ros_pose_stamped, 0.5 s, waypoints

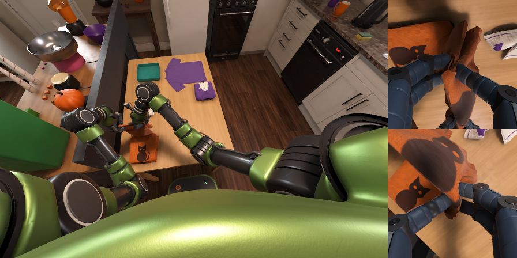R 465 219 203, 17 24 -95, 80 -60 -1, 4, tips 0 -9 142, 12 12 145, -12 11 145. L 468 331 203, 7 -9 -99, 98 -17 8, 3, tips 0 9 142, 12 -10 145, -12 -11 145. Base. Camera 95 -7 822, 43 -7 -90, -15 -99 0
right_pose: {position: {x: 0.4652, y: 0.2195, z: 0.2027}, orientation: {x: -0.883, y: -0.444, z: -0.133, w: 0.071}}
right_gripper: {position: 0.0036}
right_thumb: {thumb_x: 0.0000, thumb_y: -0.0089, thumb_z: 0.1417}
right_index: {index_x: 0.0115, index_y: 0.0121, index_z: 0.1447}
right_middle: {middle_x: -0.0115, middle_y: 0.0115, middle_z: 0.1449}
left_pose: {position: {x: 0.4678, y: 0.3309, z: 0.2032}, orientation: {x: 0.766, y: 0.641, z: -0.003, w: 0.056}}
left_gripper: {position: 0.0028}
left_thumb: {thumb_x: 0.0000, thumb_y: 0.0092, thumb_z: 0.1416}
left_index: {index_x: 0.0115, index_y: -0.0102, index_z: 0.1448}
left_middle: {middle_x: -0.0115, middle_y: -0.0112, middle_z: 0.1450}
base: {forward: 0.0000, left: 0.0000, turn_left: 0.000}

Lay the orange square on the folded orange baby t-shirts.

right_pose: {position: {x: 0.3590, y: 0.2191, z: 0.1123}, orientation: {x: -0.857, y: -0.504, z: -0.098, w: 0.040}}
right_gripper: {position: 0.0000}
right_thumb: {thumb_x: 0.0000, thumb_y: 0.0122, thumb_z: 0.1299}
right_index: {index_x: 0.0115, index_y: -0.0052, index_z: 0.1365}
right_middle: {middle_x: -0.0115, middle_y: -0.0069, middle_z: 0.1365}
left_pose: {position: {x: 0.3617, y: 0.3311, z: 0.1117}, orientation: {x: 0.752, y: 0.658, z: -0.014, w: 0.033}}
left_gripper: {position: 0.0000}
left_thumb: {thumb_x: 0.0000, thumb_y: -0.0112, thumb_z: 0.1301}
left_index: {index_x: 0.0115, index_y: 0.0073, index_z: 0.1359}
left_middle: {middle_x: -0.0115, middle_y: 0.0076, middle_z: 0.1365}
base: {forward: 0.0001, left: -0.0001, turn_left: 0.000}
